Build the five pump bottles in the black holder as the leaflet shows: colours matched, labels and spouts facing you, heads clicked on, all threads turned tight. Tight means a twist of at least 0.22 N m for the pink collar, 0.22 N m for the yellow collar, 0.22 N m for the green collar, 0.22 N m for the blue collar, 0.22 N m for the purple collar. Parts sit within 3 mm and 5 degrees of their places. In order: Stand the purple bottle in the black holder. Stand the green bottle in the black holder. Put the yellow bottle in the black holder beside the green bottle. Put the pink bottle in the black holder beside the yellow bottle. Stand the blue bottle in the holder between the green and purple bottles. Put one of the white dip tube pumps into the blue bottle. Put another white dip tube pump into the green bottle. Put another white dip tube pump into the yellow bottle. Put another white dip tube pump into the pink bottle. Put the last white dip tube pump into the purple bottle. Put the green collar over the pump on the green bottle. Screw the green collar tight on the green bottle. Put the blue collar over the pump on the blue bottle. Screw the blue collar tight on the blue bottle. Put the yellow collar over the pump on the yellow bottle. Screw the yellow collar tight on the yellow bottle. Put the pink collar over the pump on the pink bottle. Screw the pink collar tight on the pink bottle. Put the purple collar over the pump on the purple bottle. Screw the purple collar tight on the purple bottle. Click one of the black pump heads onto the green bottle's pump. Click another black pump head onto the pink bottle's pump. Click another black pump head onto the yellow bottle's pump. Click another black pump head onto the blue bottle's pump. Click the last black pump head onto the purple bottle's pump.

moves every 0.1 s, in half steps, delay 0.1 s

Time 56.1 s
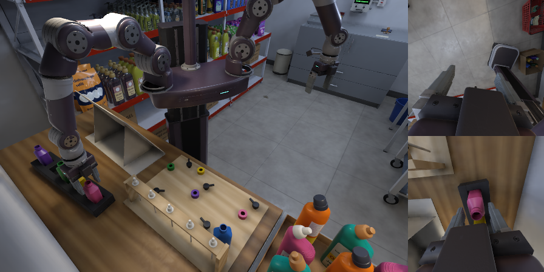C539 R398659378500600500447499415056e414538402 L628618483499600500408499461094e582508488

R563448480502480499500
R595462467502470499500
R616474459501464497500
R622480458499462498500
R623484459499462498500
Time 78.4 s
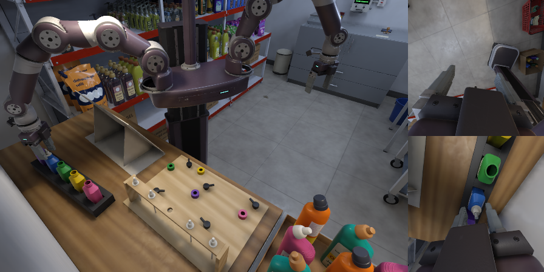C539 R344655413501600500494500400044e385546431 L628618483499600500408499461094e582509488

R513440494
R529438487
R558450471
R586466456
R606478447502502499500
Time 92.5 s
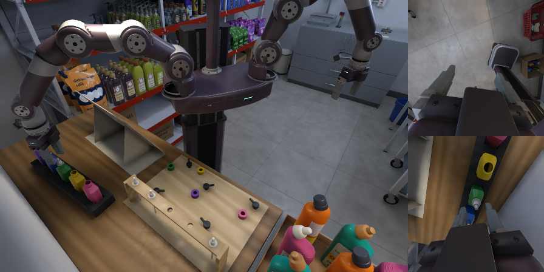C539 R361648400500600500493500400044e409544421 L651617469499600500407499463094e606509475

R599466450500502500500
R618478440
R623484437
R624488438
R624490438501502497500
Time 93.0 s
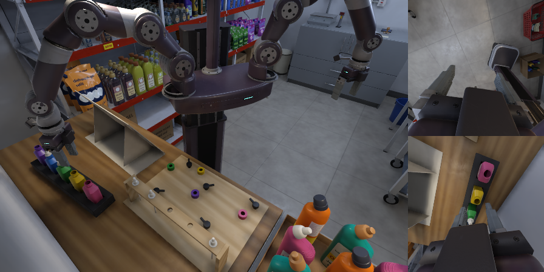C539 R386639388499600500492500400044e423529413 L651618469499600500407499463094e606509475

R624492438
R624494438
R624496438499502498500
R624496438
R624498438
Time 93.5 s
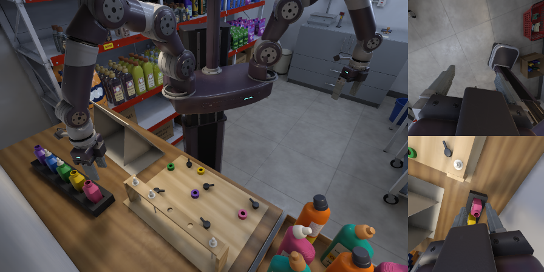C539 R418637372499600500491500400044e442522403 L651618469499600500407499463094e606509475

R623500437501502497500
R623502437
R623502437498502497500
R623504437
R623506437499502498500
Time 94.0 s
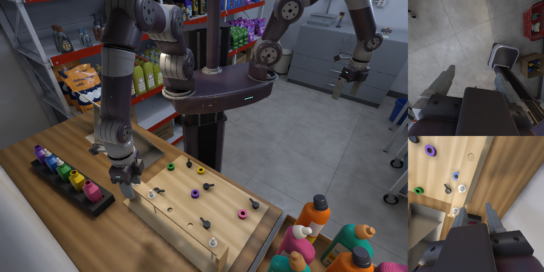C539 R451637356499600500489500401044e461522393 L652618468499600501407499463094e606509475

R623508439
R623508437
R623510437498502497500
R622512438
R615518442
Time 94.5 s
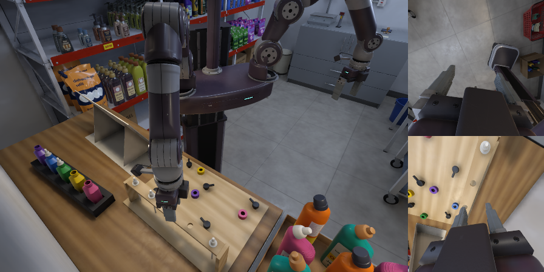C539 R484640339499600500488500401044e480529384 L652618468499600500407499463094e606509475

R607524445
R581540459499502498500
R550556475
R521560489
R505552497
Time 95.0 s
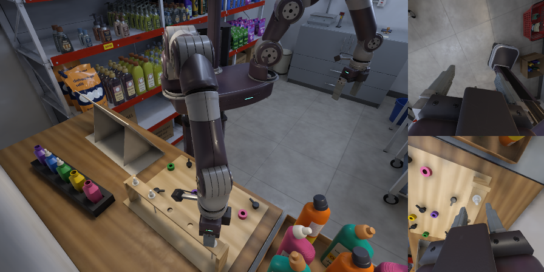C539 R508648328499600501487501401044e493544377 L652618468499600500407499463094e605509475

R498532501
R498512501
hold
hold
hold
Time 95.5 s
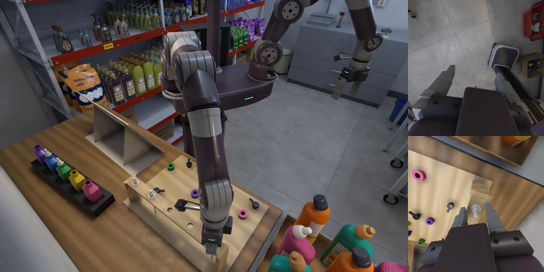C539 R509656327500600500487500401044e494550375 L652618469499600500407499463094e605509475

hold
hold
R497498502
R495498503
hold
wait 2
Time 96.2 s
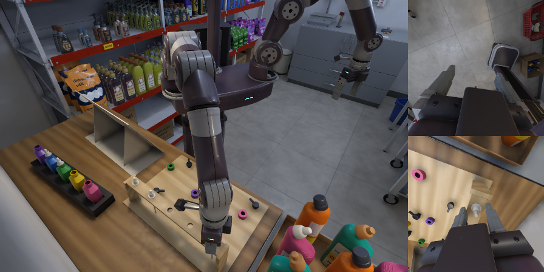C539 R508656327500600500487500401044e494549375 L652618469499600500407499463094e606509475

R498498501500500500460
R498498501500500500460
R498498501500500500470
hold
R498492501
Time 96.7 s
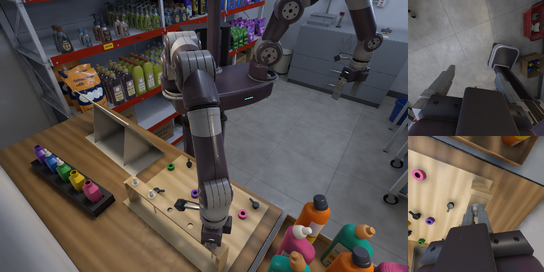C539 R508656327500600500487500401013e494549375 L652618469499600500407499463094e606509475

R498474501
R498446501
R498416504
R498396504
R498390504
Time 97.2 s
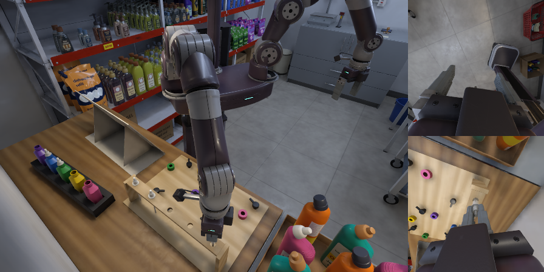C539 R509643327500600499487499401013e493542378 L652618468499600500407499463094e606509475

R490404507
R473428513
R444456524502498499500
R412482541
R386498552
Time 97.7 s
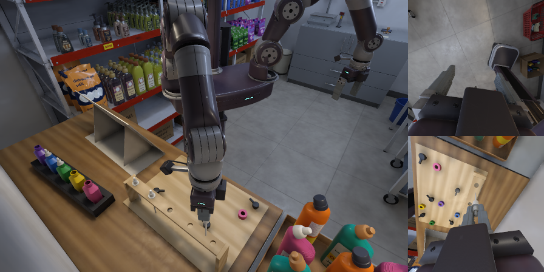C539 R501624331501600499487500401013e489527385 L652618468499600500407499463094e606509475

R376506559501498502500
R373508558
R373510558501498502500
R374512556
R374512556501498502500
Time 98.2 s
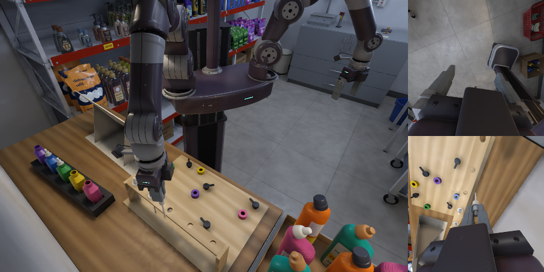C539 R469626345501600499489500401013e472519393 L652618469499600500407499463094e606509475

R372510557
R372506557
R373504558501498502500
R374500560
R376496562499498503500
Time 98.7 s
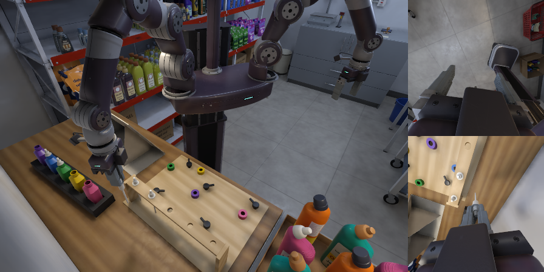C539 R435628359502600500491500400013e455517399 L652618469499600500407499463094e606509475

R377490563499498503500
R379484567
R382480567501498502500
R382478567
R383478569
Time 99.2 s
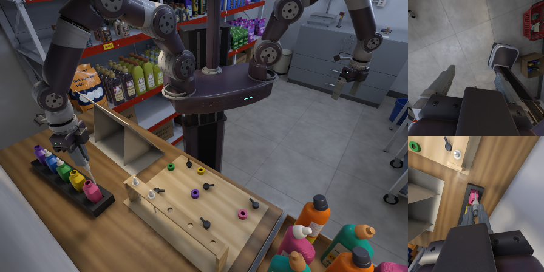C539 R404624375501600499492499400013e439518409 L651618469499600500407499463094e606509475

R388484566502498503500
R399494558
R422506546501498502500
R455522527
R482528512
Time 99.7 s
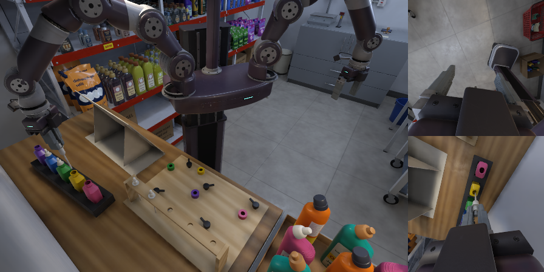C539 R379623389501600499494499400013e426522417 L651618469499600500407499463094e606509475

R495516503
R500504500
hold
hold
hold
hold
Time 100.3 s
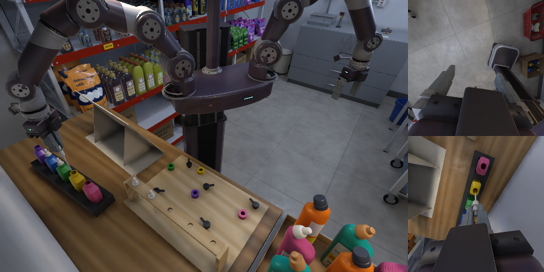C539 R377626389500600500494500400013e423525417 L651618469499600500407499463094e606509475

R503498501
hold
hold
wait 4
R504522502
R506550501
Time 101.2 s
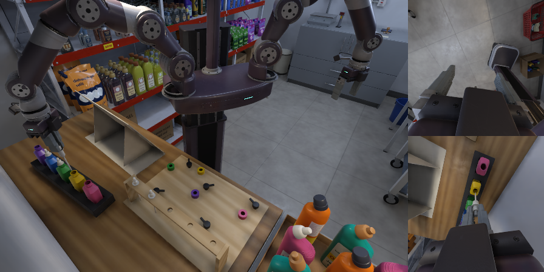C539 R377626389500600500494500400013e423525417 L651618469499600500407499463094e606509475

R503582501
R500598500
R501592502
R500572500
R501554502
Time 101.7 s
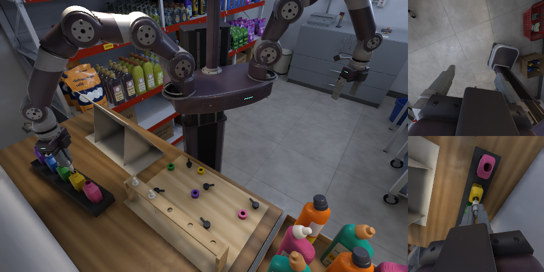C539 R378646390501600500494500400013e417537414 L651618469499600500407499463094e606509475

R501538502
R501520502
hold
R501502502
hold
